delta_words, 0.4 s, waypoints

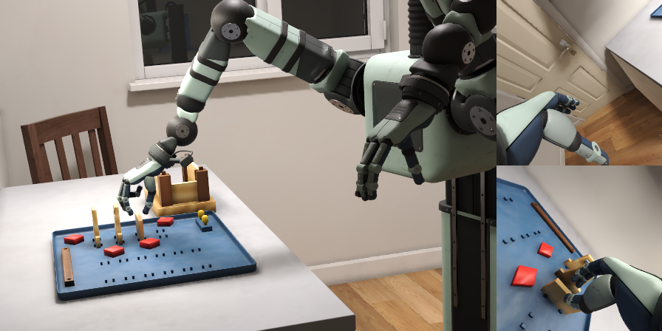R -277 482 1770, -10 99 -4, -96 -11 -24, 20, tips 12 23 105, 20 56 105, 5 56 105, -8 34 55. L 178 287 1104, 0 100 0, 86 0 50, 81, tips 13 10 103, 18 -89 104, 3 -89 105, -11 -90 102. Base. Camera 554, -1 22 98, 100 7 0

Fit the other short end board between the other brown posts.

R down 19 away 1 tipaway 0 close 1t500500500i500499500m500500500r500500500 L right 0 B500500500
